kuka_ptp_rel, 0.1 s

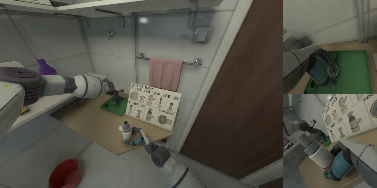R joints 32 23 -43 109 -144 22 -116, 574 156 26, -1 95 -30, 100 1 0, 58, tips 22 19 153, 29 97 155, 6 98 155. L joints 118 41 -124 73 60 -41 76, 925 364 51, 1 -1 -100, -94 -34 0, 68, tips 22 -13 154, 34 -102 155, 9 -102 154. Torso joints 462. Base. Camera 213 12 658, 81 11 -57, 14 -99 0

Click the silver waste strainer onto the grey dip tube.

R: PTP_REL {A1 0.01, A2 0.05, A3 -0.02, A4 -0.03, A5 0.07, A6 -0.06, A7 0.00}
R: GRIP(43.3)
L: PTP_REL {A1 -0.09, A2 -0.10, A3 0.02, A4 -0.11, A5 -0.03, A6 0.00, A7 0.03}
